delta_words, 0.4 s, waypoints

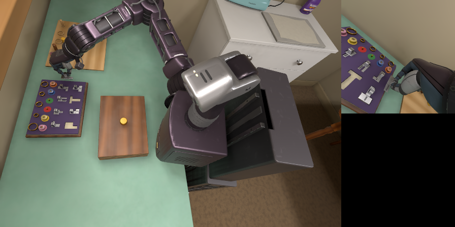R -282 613 446, 0 100 0, -100 0 -5, 1, tips 13 30 105, 14 49 105, 5 37 60, -9 34 53, -18 33 48. Base. Camera 1490, 20 87 45, 97 -23 0

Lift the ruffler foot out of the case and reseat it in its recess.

R right 35 down 5 near 143 ccw 2 close 1t500504500i500496499m500500501r500500500l500500500 B500500500
